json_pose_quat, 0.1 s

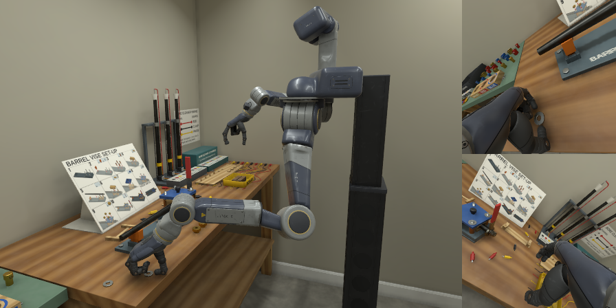R 442 -184 275, 0 -1 -100, 100 0 0, 69, tips 15 5 125, 24 89 126, 6 89 126, -10 40 66, -21 39 59. L 454 491 -4, 0 0 -100, -94 -34 0, 22, tips 16 -21 106, 17 -73 107, 6 -44 74, -10 -40 66, -22 -39 60. Base. Camera -58 1120 501, 37 -91 -20, -93 -37 -2
{"right": {"position": [0.442, -0.184, 0.275], "rotation": [0.003, 0.708, 0.706, -0.001], "gripper": 0.069, "thumb": [0.015, 0.005, 0.125], "index": [0.024, 0.089, 0.126], "middle": [0.006, 0.089, 0.126], "ring": [-0.010, 0.040, 0.066], "little": [-0.021, 0.039, 0.059]}, "left": {"position": [0.454, 0.491, -0.004], "rotation": [0.000, 0.818, -0.575, -0.001], "gripper": 0.022, "thumb": [0.016, -0.021, 0.106], "index": [0.017, -0.073, 0.107], "middle": [0.006, -0.044, 0.074], "ring": [-0.010, -0.040, 0.066], "little": [-0.022, -0.039, 0.060]}, "base": [0.000, 0.000, 0.000]}

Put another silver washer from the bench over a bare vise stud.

{"left": {"position": [0.454, 0.491, -0.006], "rotation": [0.002, 0.818, -0.575, -0.002], "gripper": 0.015, "thumb": [0.017, -0.026, 0.106], "index": [0.018, -0.069, 0.108], "middle": [0.006, -0.044, 0.073], "little": [-0.021, -0.039, 0.060]}}
